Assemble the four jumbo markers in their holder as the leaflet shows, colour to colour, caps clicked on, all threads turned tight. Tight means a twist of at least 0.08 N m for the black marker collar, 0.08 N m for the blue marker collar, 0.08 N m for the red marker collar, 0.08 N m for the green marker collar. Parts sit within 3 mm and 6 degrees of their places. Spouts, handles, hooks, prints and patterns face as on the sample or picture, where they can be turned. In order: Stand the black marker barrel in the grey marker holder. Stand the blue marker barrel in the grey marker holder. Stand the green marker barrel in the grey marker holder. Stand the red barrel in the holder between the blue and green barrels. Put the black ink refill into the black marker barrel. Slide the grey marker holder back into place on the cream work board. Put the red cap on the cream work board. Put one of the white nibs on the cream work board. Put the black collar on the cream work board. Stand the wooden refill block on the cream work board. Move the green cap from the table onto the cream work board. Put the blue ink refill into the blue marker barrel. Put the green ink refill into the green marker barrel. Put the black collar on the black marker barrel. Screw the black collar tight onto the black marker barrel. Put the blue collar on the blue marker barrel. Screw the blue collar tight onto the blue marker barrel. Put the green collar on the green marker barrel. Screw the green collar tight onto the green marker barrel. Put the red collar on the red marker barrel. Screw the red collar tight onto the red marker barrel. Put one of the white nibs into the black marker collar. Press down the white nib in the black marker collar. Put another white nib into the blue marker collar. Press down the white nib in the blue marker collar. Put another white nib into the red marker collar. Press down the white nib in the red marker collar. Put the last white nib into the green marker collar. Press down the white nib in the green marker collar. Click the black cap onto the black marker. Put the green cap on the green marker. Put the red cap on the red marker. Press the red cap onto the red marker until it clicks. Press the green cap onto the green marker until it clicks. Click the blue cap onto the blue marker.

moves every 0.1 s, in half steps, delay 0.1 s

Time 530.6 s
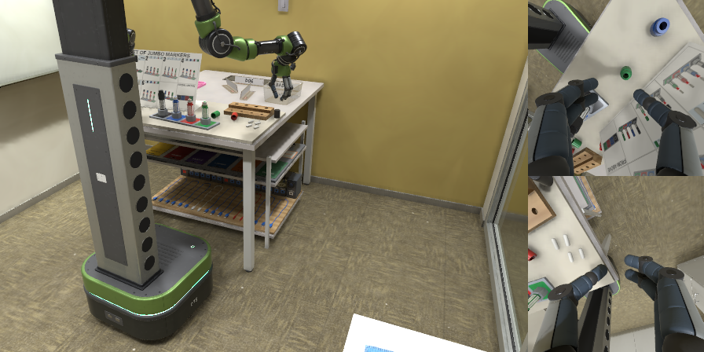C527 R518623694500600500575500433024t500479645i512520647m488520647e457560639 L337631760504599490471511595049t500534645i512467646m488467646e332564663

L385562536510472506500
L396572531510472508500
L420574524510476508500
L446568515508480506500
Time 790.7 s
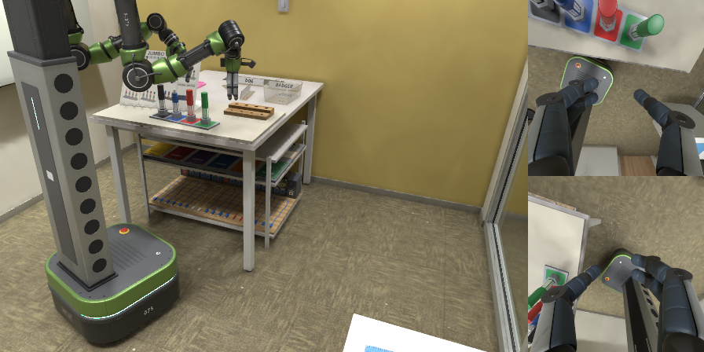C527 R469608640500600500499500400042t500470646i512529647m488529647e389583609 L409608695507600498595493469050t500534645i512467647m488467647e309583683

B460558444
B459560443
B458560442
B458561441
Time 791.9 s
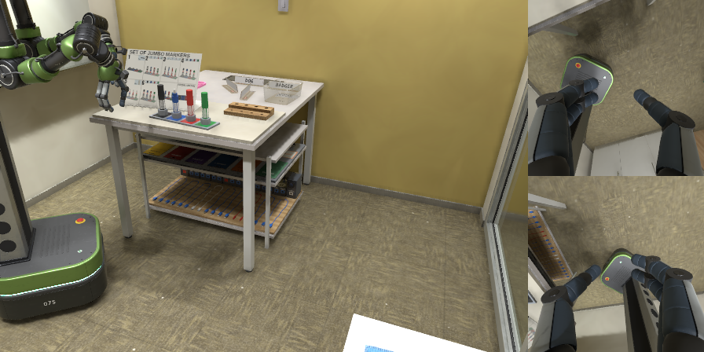C527 R369607599500600500451500413042t500470646i512529647m488529647e285583612 L344607677505600495567493426050t500534645i512467647m488467647e251583715

B467547455
B469543458
B472540461
B475536465
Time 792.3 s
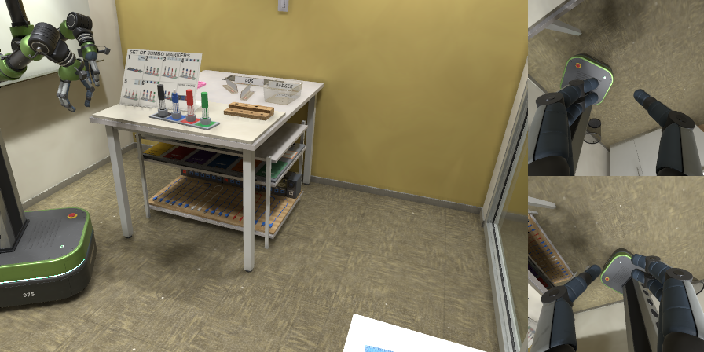C527 R339607598500600500439500421042t500470646i512529647m488529647e258583621 L325607678504600494557492418050t500534645i512467647m488467647e239583728

B478531470
B481526475
B484521479
B488516484
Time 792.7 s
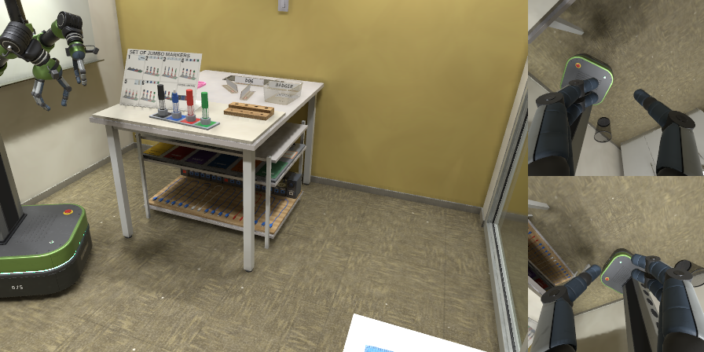C527 R320607599500600500432500427042t500470646i512529647m488529647e241583630 L313607680504600493549492413050t500534645i512467647m488467647e232583738

B492511489
B496506494
hold
hold
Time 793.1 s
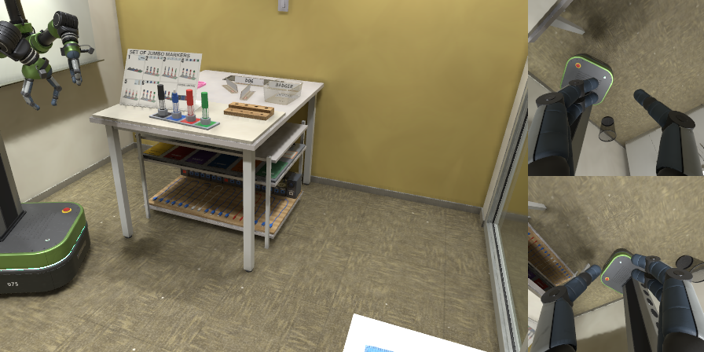C527 R312607600500600500429500429042t500470646i512529647m488529647e235583634 L308607681504600493546492411050t500534645i512467647m488467647e229583742

hold
hold
hold
hold
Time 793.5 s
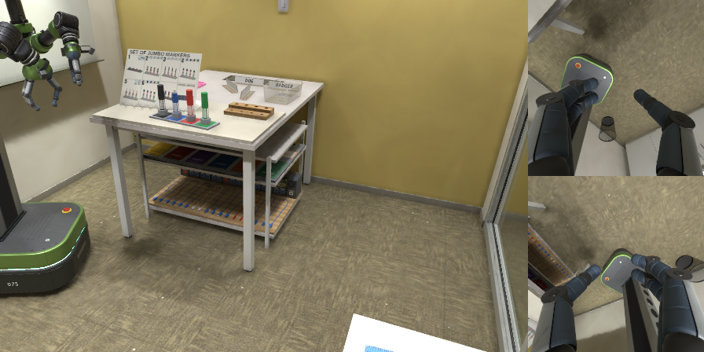C527 R313608600500600500429500429042t500470646i512529647m488529647e235583634 L309608681503600494546493411050t500534645i512467647m488467647e229583742

hold
hold
hold
L502496522500498500500
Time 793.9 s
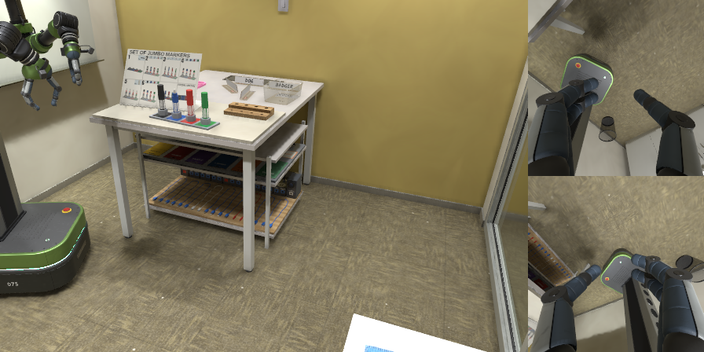C527 R312607600500600500429500429042t500470646i512529647m488529647e235583634 L309607681503600493546493411050t500534645i512467647m488467647e229583742

L506492550500496500500
L511484584499494498500
L515476608499492498500
L519466621498490499500
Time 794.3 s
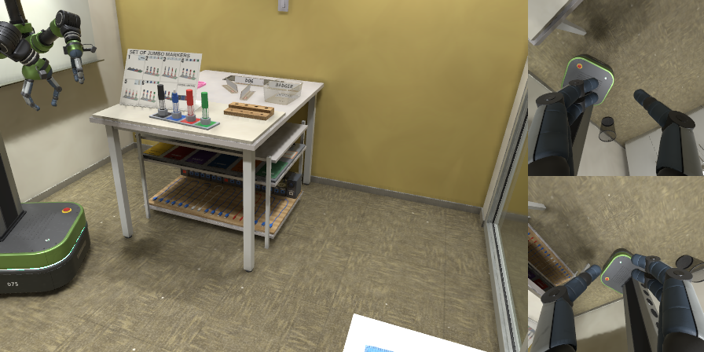C527 R312607600500600500429500429042t500470646i512529647m488529647e235583634 L310606687504600493547492412050t500534645i512467647m488467647e228583744

L521458629500490500500
L521454631500488500500
L524450632499488498500
L523446630499488498500
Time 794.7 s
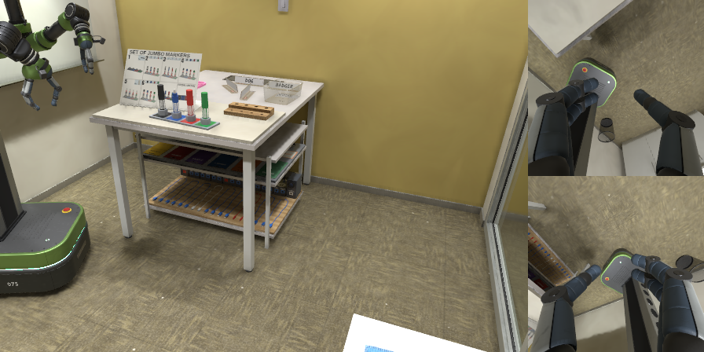C527 R312607600500600500429500429042t500470646i512529647m488529647e235583634 L314600707504600492552491415050t500534645i512467647m488467647e226583745

L523444630499490498500
L523444630499490498500
L523444630499490498500
L526444632501490498500
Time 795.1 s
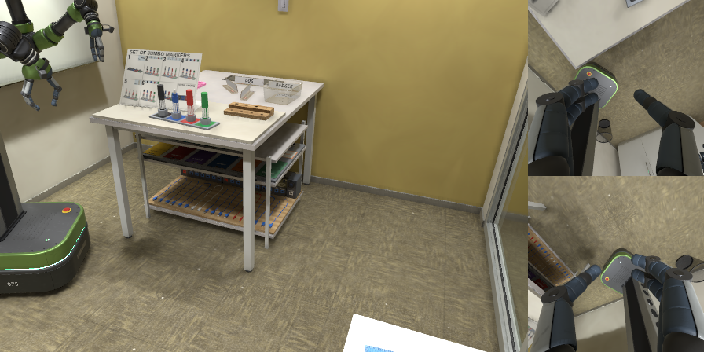C527 R312607600500600500429500429042t500470646i512529647m488529647e235583634 L318592728506599491557489419050t500534645i512467647m488467647e231583747

L523446630501488498500
L524448632501488498500
L524450632499488498500
L524452632499488498500
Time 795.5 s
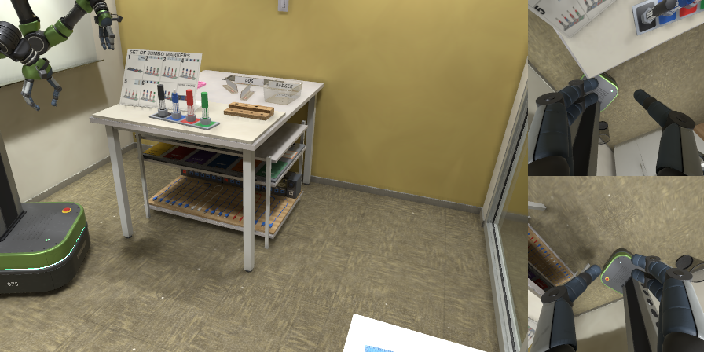C527 R312607600500600500429500429042t500470646i512529647m488529647e235583634 L323583750508599491562488422050t500534645i512467647m488467647e241581751

L524456634499488498500
L524460634499488498500
L525464636499488498500
L523472637501488498500
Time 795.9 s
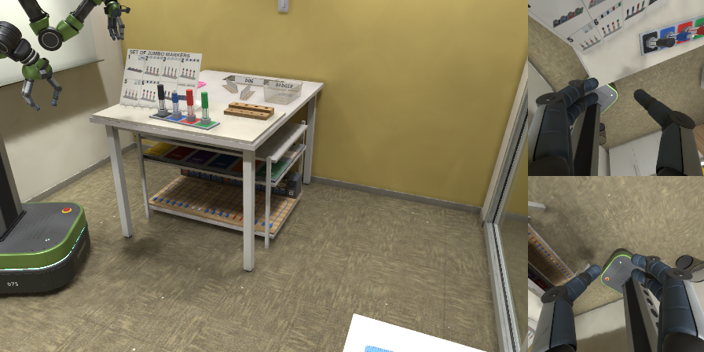C527 R312607600500600500429500429042t500470646i512529647m488529647e235583634 L328576772510599491567487427050t500534645i512467647m488467647e251578761

L522480639501488498500
L522490639501488498500
L520502640500488500500
L519518636500486500500
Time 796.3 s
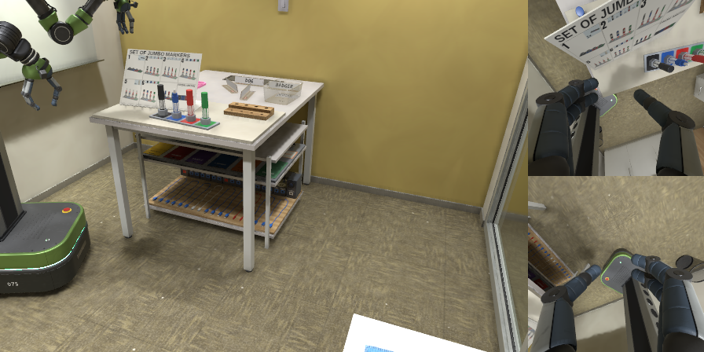C527 R312607600500600500429500429042t500470646i512529647m488529647e235583634 L333572794511599491572486432050t500534645i512467647m488467647e258572772

L516536633501488502500
L514556625502488499500
L511574615502488499500
L509594599502490499500
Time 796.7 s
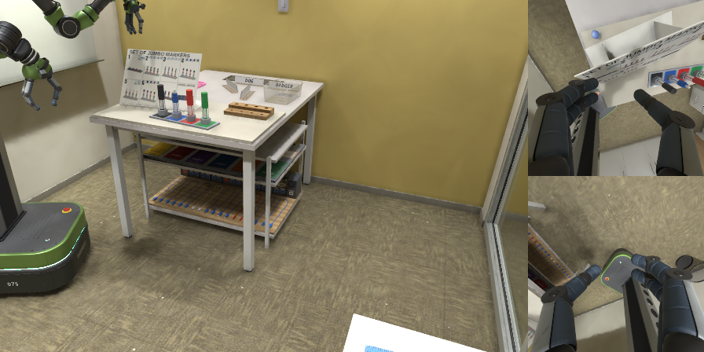C527 R312607600500600500429500429042t500470646i512529647m488529647e234583634 L337577817511599491576486437050t500534645i512467647m488467647e262567782

L506608583501490502500
L505620565501492502500
L504628551500492500500
L504636536502492499500
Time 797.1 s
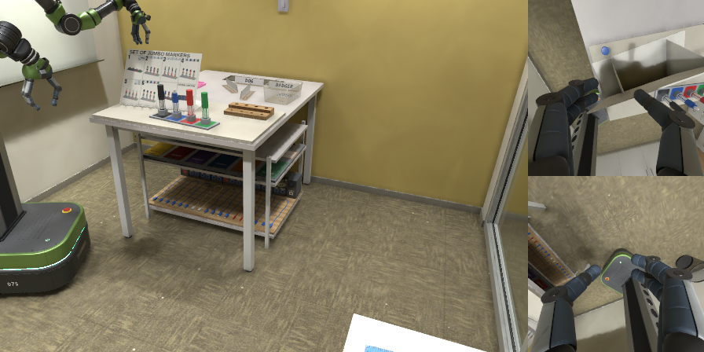C527 R312607600500600500429500429042t500470646i512529647m488529647e234583634 L339594832511599492580486441050t500534645i512467647m488467647e261565787

L501638527
L501636518502494499500
L499628511
L497612505501496498500
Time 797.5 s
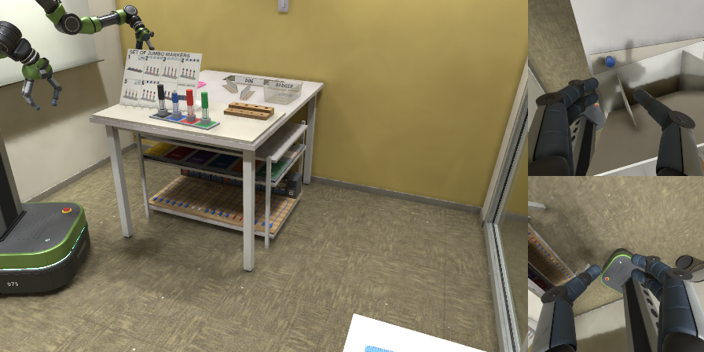C527 R312607600500600500429500429042t500470646i512529647m488529647e234583634 L339616838511599492582487444050t500534645i512467647m488467647e261565788

L496592501
L498558499
L498528499
L499508498500500500500
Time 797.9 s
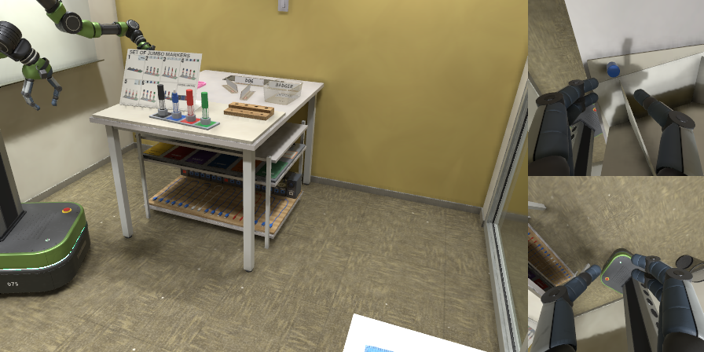C527 R312607600500600500429500429042t500470646i512529647m488529647e234583634 L339633839512599492583486446050t500534645i512467647m488467647e261564789

hold
hold
hold
R498504499 L497502497
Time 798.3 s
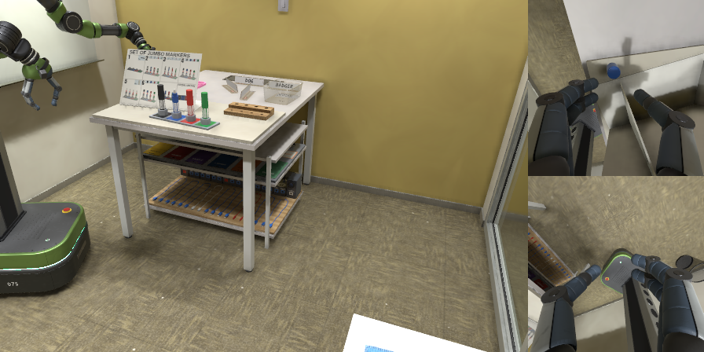C527 R312607600500600500429500429042t500470646i512529647m488529647e234583634 L340634839512599492583486446050t500534645i512467647m488467647e262563790

R498516499e502518499 L498514499e500518500
R498536499e502536499 L498534499e500536500
R498554499e500552500 L498552499e502550499
R499564498e498556501 L499562498e502554501
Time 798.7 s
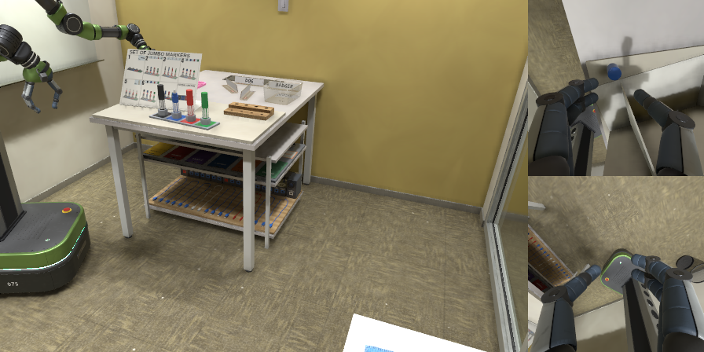C527 R312611600500600500429500429042t500470646i512529647m488529647e234585634 L339638839512599492583486446050t500534645i512467647m488467647e262565790

R499566498e498556501 L499564498e502554501
R498558499e500556500 L499556498e502554501
R498542499e503554497 L498540499e499556498
L498522499
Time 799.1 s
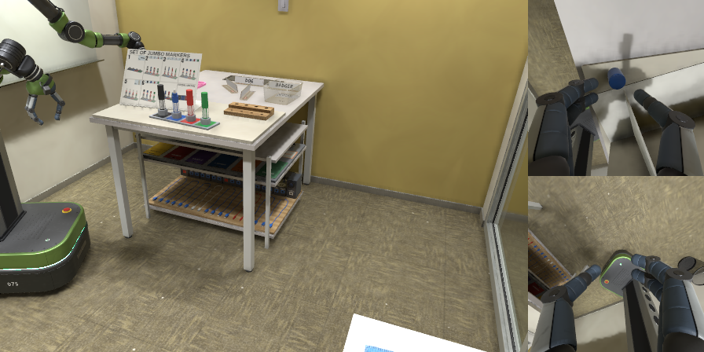C527 R312621600500600500429500429042t500470646i512529647m488529647e234595634 L340648838511599492583486446050t500534645i512467647m488467647e262574790

hold
hold
hold
L508498498
L515498496
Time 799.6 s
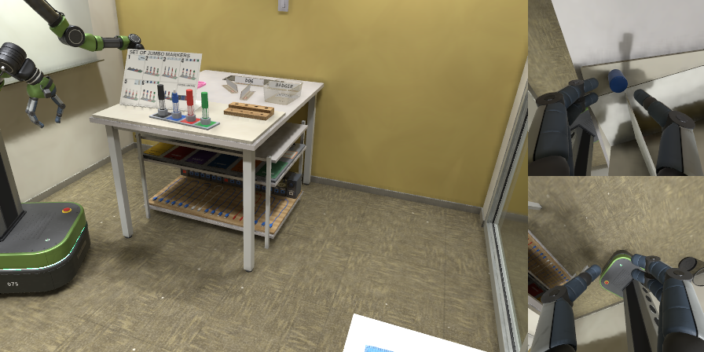C527 R312623600500600500429500429042t500470646i512529647m488529647e234599634 L339650838512599492583486446050t500534645i512467647m488467647e261579790

L515498496
hold
hold
R498500499 L499496498
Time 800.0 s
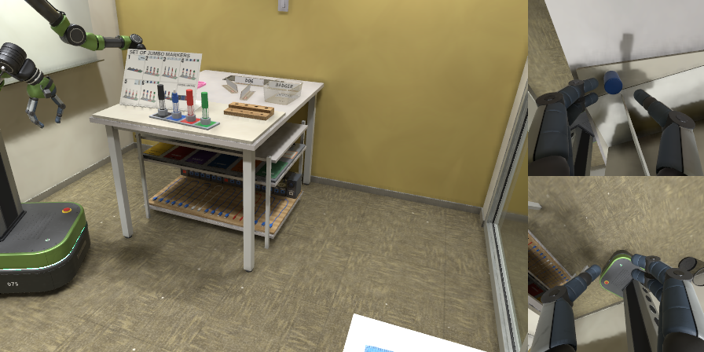C527 R312623600500600500429500429042t500470646i512529647m488529647e235599634 L342650838511599492583486446050t500534645i512467647m488467647e263578790

hold
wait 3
L499498496
hold
hold
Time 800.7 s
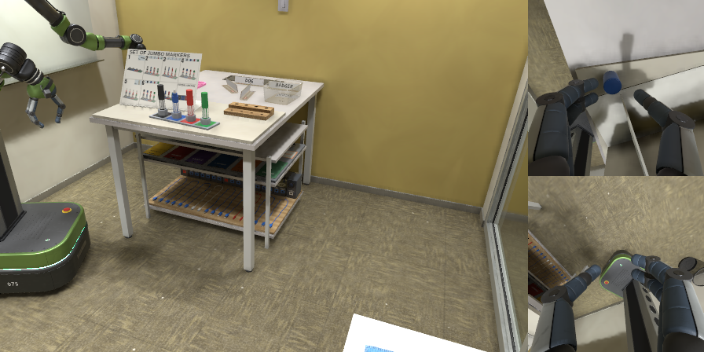C527 R312623600500600500429500429042t500470646i512529647m488529647e234599634 L342650838512599492583486446050t500534645i512467647m488467647e263578790

hold
L498512499t500496500i500504500m500504500
L498526501502498499500i500505500m500505500
L498536501t500496500i500505500
L500538500t500496500i500505500m500505500
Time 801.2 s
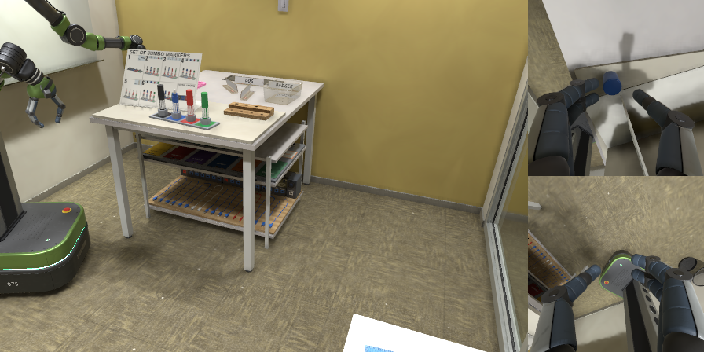C527 R312623600500600500429500429042t500470646i512529647m488529647e234599634 L342652838511599492583486446045t500532645i512470647m488469647e263578790

L499532498500500500500t500496500i500505500m500505500
L499524498t500496500i500505500m500505500
Lt500496500i500505500m500505500
Lt500496500i500505500m500505500
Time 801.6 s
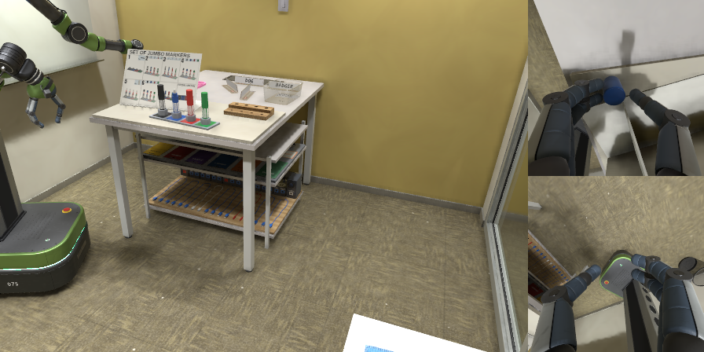C527 R312623600500600500429500429042t500470646i512529647m488529647e234599634 L342658838511599492583486446035t500527645i512475647m488475647e265576792

Lt500496500i500505500m500505500
Lt500496500i500505500m500505500
Lt500496500i500505500m500505500
Lt500501500i500505500m500505500
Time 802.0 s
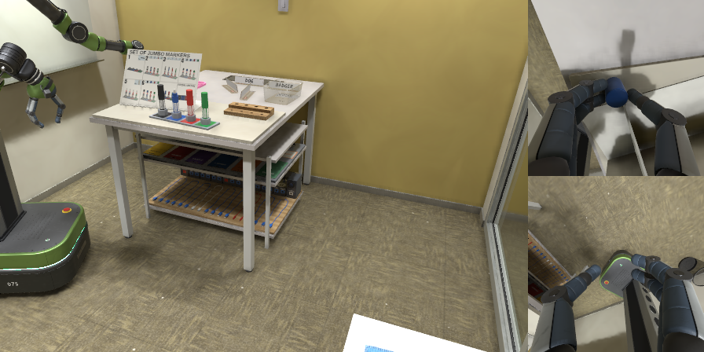C527 R312623600500600500429500429042t500470646i512529647m488529647e234599634 L342658838512599493583486446026t500523645i512481647m488480647e265575792

Lt500495498i500504498m500504498
L498496499t500483493i500513495m500513495
L498478499t500471486i500520491m500520491
L496454501t500470485i500522490m500522490
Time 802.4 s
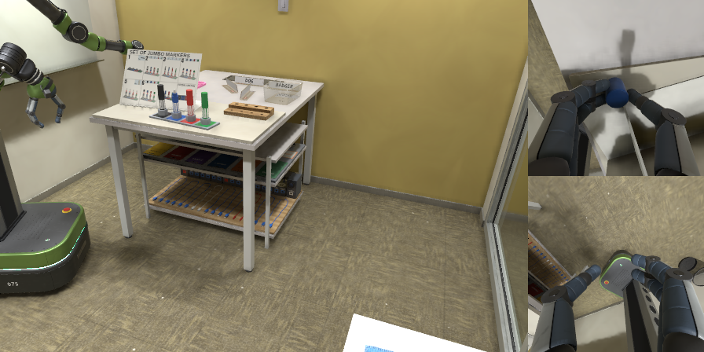C527 R312623600500600500429500429042t500470646i512529647m488529647e234599634 L342658838511599493583486446021t500521644i512483646m488483646e265575792

L495422504t500472487m500523490
L495396504t500474488i500523490m500524489
L496376501
L498362499
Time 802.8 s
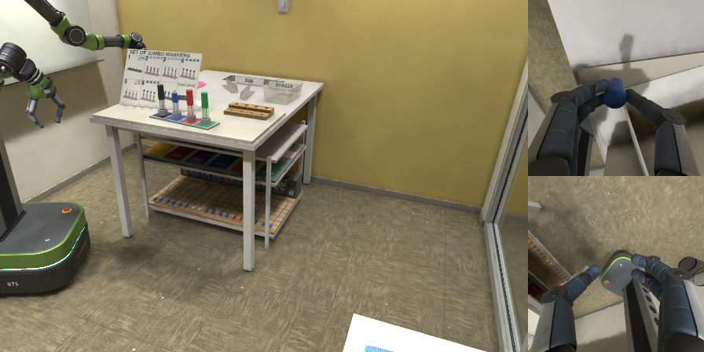C527 R312623600500600500429500429042t500470646i512529647m488529647e234599634 L342646839512599493583486446019t500519643i512483646m488482646e263578790

L500356494
L503352489
L509352481501500502500
L513354472
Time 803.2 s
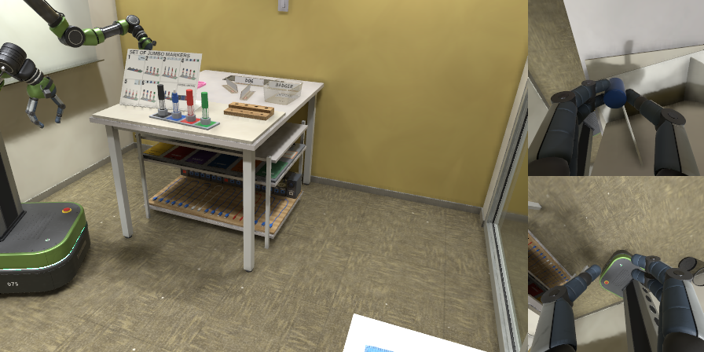C527 R312623600500600500429500429042t500470646i512529647m488529647e234599634 L342622838512599493583486446019t500519643i512483646m488482646e262580789

L518358460
L524364450
L531372438
L538380425
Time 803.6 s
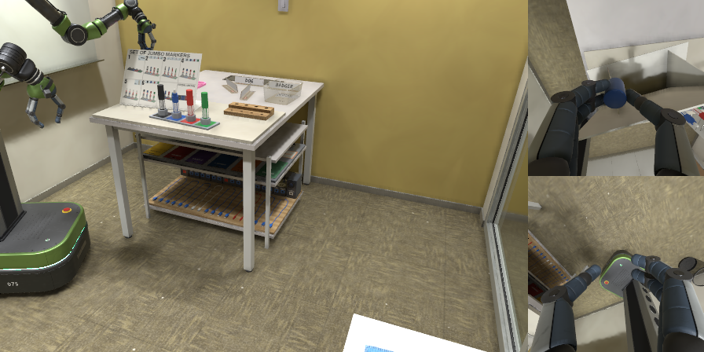C527 R312623600500600500429500429042t500470646i512529647m488529647e234599634 L345599832511599494583487446019t500519643i512483646m488482646e266577789

L546394411501500502500
L553406400
L557424389
L561438382
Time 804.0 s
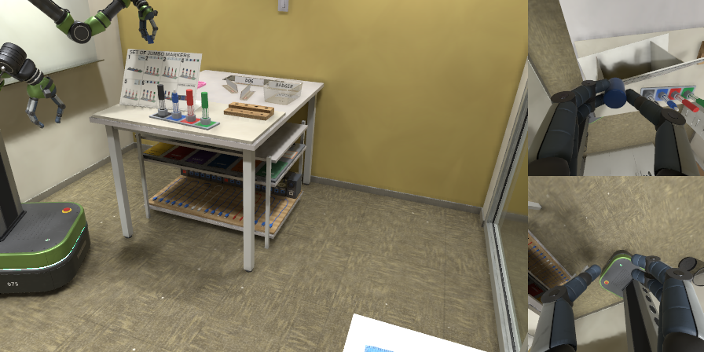C527 R312623600500600500429500429042t500470646i512529647m488529647e234599634 L353582817510599494583488446019t500519643i512483646m488482646e273574786

L564456377501500502500
L567472374
L568488371t500475489i500523489m500525488
L568500371
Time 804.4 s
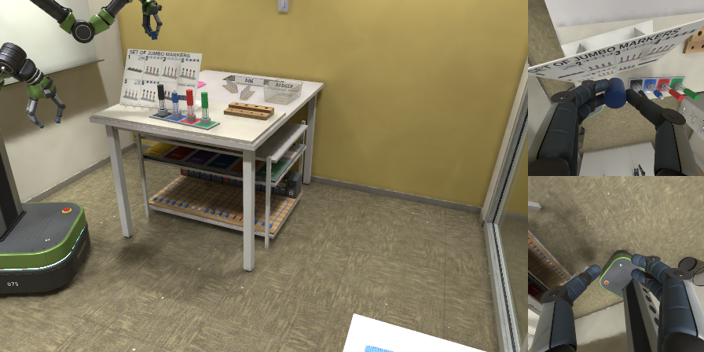C527 R312623600500600500429500429042t500470646i512529647m488529647e234599634 L364576797509599494584489446019t500519643i512483646m488482646e280572778

L568514371
L566524372500500500500
L565534374
L564542377
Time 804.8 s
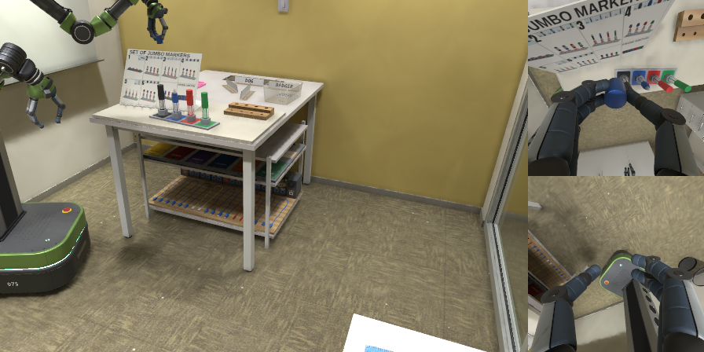C527 R312623600500600500429500429042t500470646i512529647m488529647e234599634 L375578776509599494584490446019t500519643i512484646m488482646e286571768

L562552379502500499500
L561560384
L558568387502500501500
L555576391
